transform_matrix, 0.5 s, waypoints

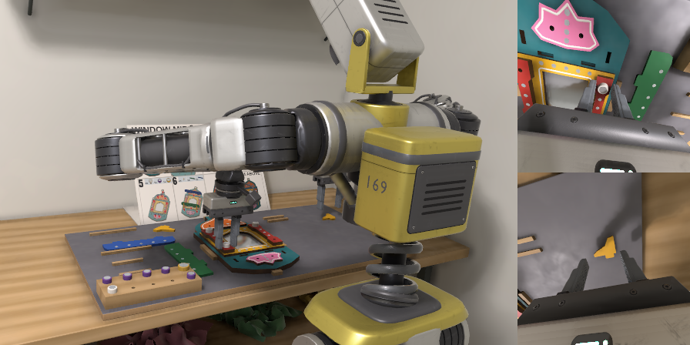R 504 -298 62, 0 0 -100, 0 -100 0, 58. L 365 121 54, 0 0 -100, 0 100 0, 28. Base. Camera -610 630 509, 83 -50 -25, -50 -86 7
right matrix: 1.000 0.004 -0.001 0.504 0.004 -1.000 0.002 -0.298 -0.001 -0.002 -1.000 0.062; gripper: 0.058
left matrix: -1.000 0.004 -0.004 0.365 0.004 1.000 0.002 0.121 0.004 0.002 -1.000 0.054; gripper: 0.028
base: 0.000 0.000 0.000

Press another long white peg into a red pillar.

right matrix: 1.000 0.004 -0.001 0.504 0.004 -1.000 0.002 -0.297 -0.001 -0.002 -1.000 0.062
left matrix: -1.000 0.004 -0.005 0.417 0.004 1.000 0.002 0.119 0.005 0.002 -1.000 0.076; gripper: 0.000
